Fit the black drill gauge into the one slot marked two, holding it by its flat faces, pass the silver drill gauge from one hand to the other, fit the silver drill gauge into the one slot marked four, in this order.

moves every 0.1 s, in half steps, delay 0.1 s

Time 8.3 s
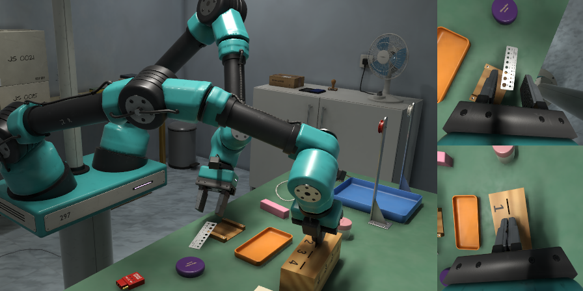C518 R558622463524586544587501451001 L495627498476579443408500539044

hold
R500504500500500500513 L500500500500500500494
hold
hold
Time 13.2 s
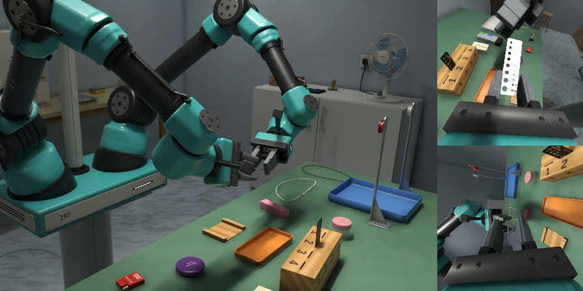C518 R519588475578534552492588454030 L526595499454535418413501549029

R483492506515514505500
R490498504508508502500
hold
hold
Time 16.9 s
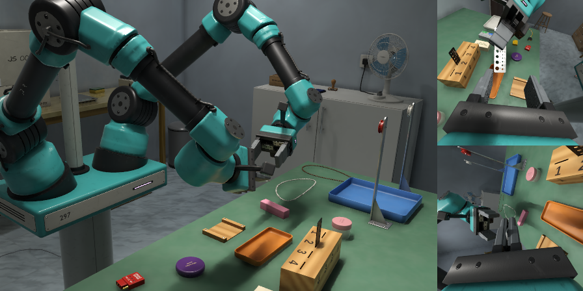C518 R528595482571538559505581442001 L530592506454535418413500549060

R516506466473474495500
R516506466475474494500
R516508466474472493500
R516508466472474494500
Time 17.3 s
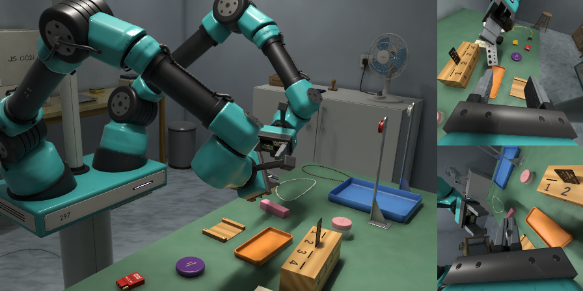C518 R531596474560548564522567429001 L530592506454535418413500549060

R515508464472474494500
R515506464474472493500
R515508464474472493500
R516508466472474494500
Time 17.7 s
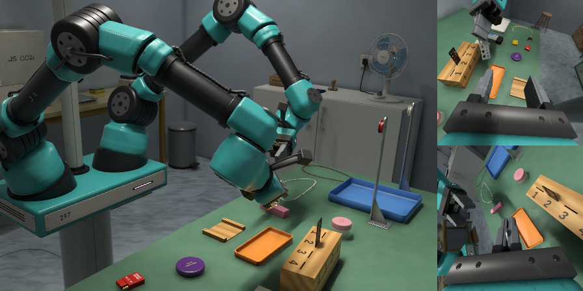C518 R535598466549558565541551424001 L530592506454535418413500549060

R515508464473474495500
R517508463475474494500
R517508463474474493500
R516508462472472494500
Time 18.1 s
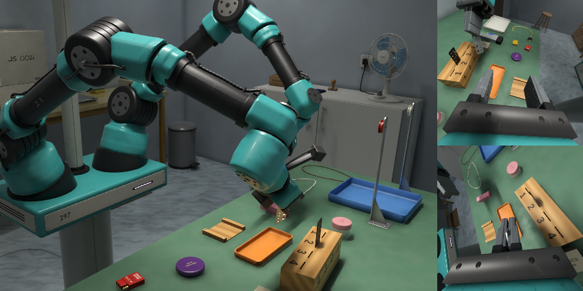C518 R538600458539568562559533426001 L530592506454535418413500549060

R516508462472472494500
R517508463474474493500
R517506463474474493500
R515508464475474494500
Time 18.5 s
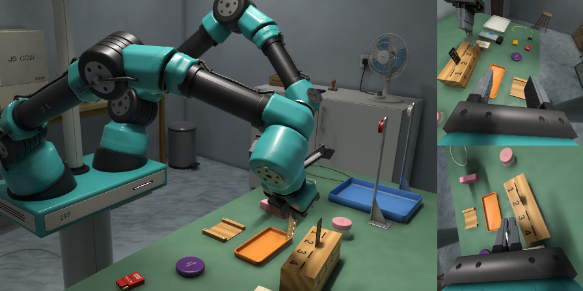C518 R542601450531578554575515436001 L530592506454535418413500549060

R515510467475476494500
R512516474481480496500
R509522485489488498500
R505524492494496499500
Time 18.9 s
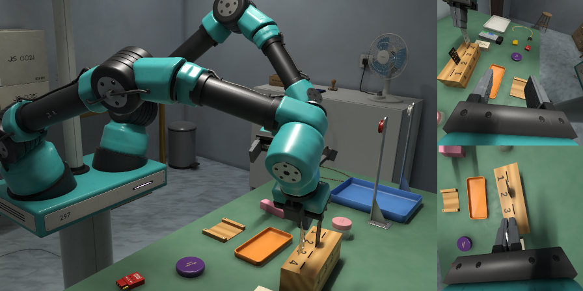C518 R545604443525586545586502449001 L529592506454535418413500549060

R501518497
R500512500
R500506500500500500500
R500500500
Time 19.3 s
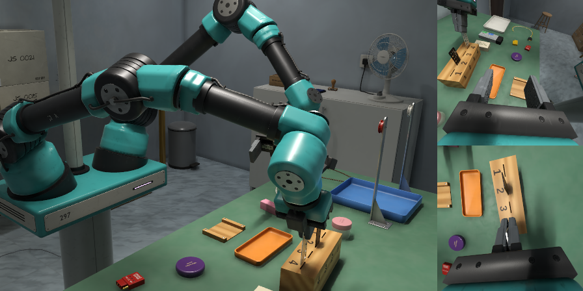C518 R546608442525587543587500450001 L530592506454535418413500549060

hold
hold
R500504500
R500508500
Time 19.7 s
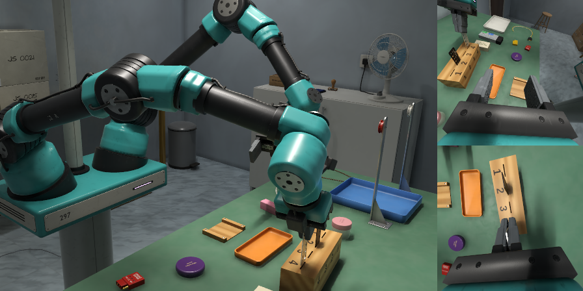C518 R546608442524587543587500451001 L530592506454535418413500549060

R500508500
R500508500
R500510500
R500510500
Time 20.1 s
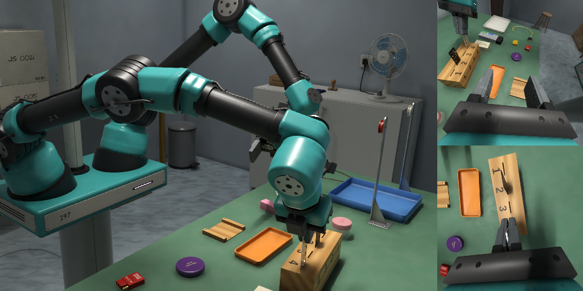C518 R546610442524587543587500451001 L530592506454535418413500549060

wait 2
R500500500
hold
R500502500
R499508498
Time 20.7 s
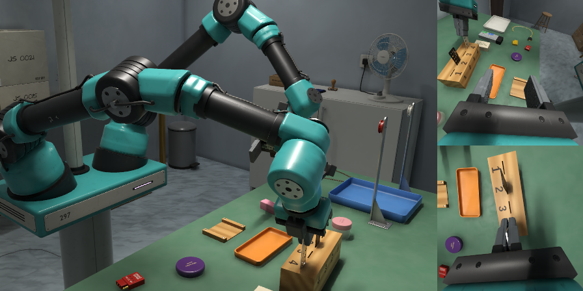C518 R546611442524587543587500451001 L530592506454535418413500549060

R499518498
R500530500
R500538500
R500538500
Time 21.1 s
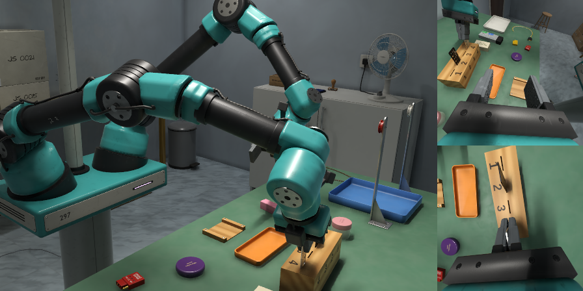C518 R546616442524587543587500451001 L530592506454535418413500549060

R500534500
R500522500
R500512500
hold
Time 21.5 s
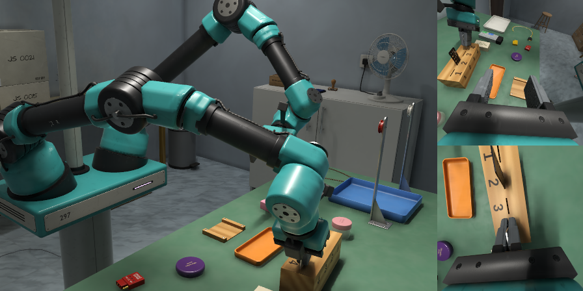C518 R546622442525587544587500451001 L530592506454535418413500549060

hold
R500504500500500500513
hold
hold
hold
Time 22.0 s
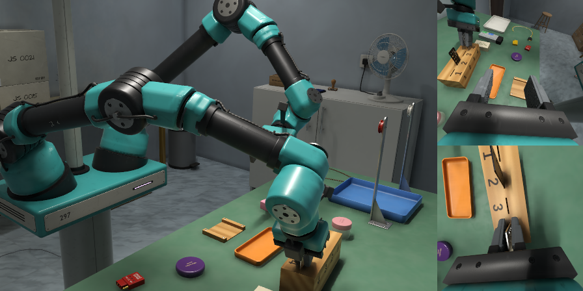C518 R546623442524587544587500450014 L530592506454535418413500549060

R500494500500500500540
R498482497500500500540
R496462493500500500540
R493442488500500500539
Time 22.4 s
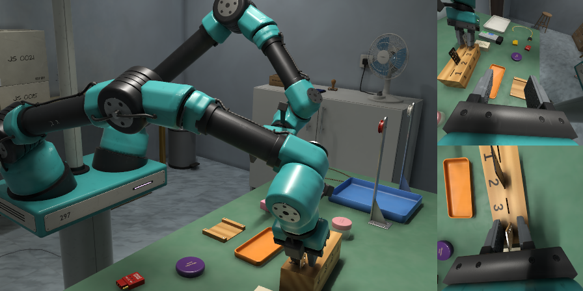C518 R545621441524587544587500450032 L530592506454535418413500549060

R485432488
R473432491
R458438498
R445448506
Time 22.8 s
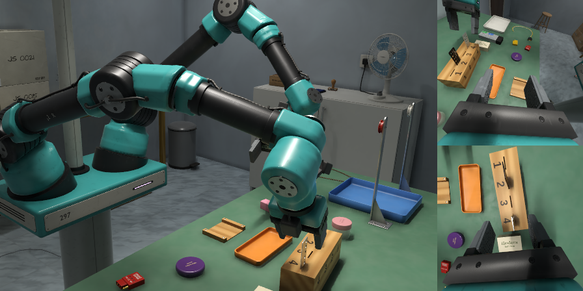C518 R542607439525587543587500450068 L530592506454535418413500549060

R447460510
R460474509
R475486506
hold
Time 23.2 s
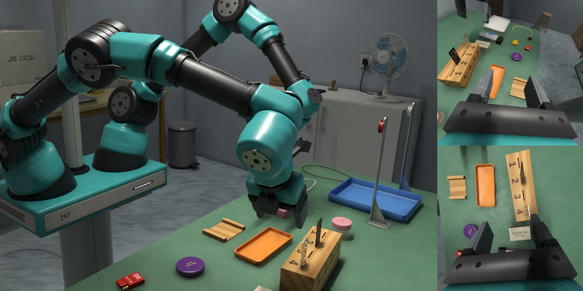C518 R531598441525587543587500450071 L530592506454535418413500549060

hold
hold
hold
hold
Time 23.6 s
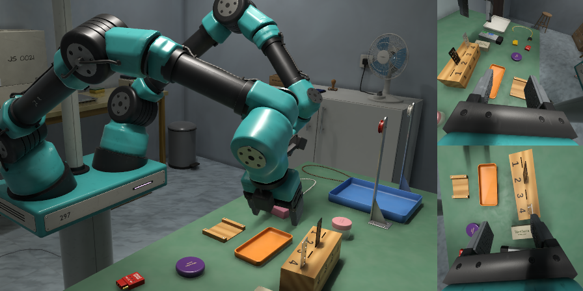C518 R530597441525587544587500450071 L529592506454535418413500549060

hold
hold
hold
hold
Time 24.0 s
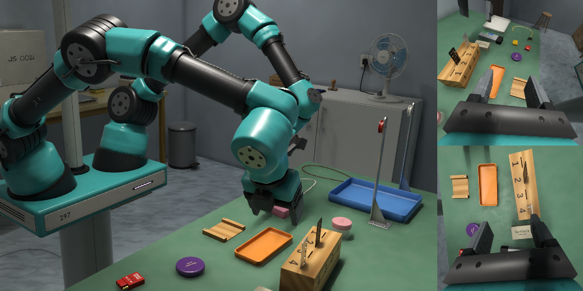C518 R530597441524587544587500451071 L530592506454535418413500549060

hold
hold
hold
hold
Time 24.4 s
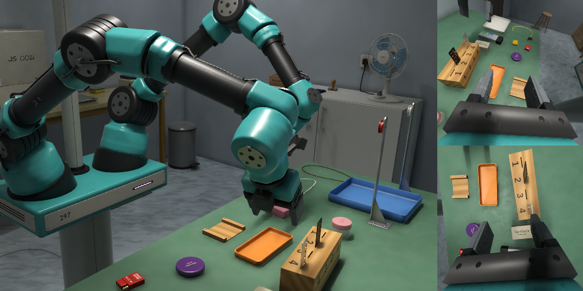C518 R530597441524587544587500451071 L530592506454535418413500549060

done
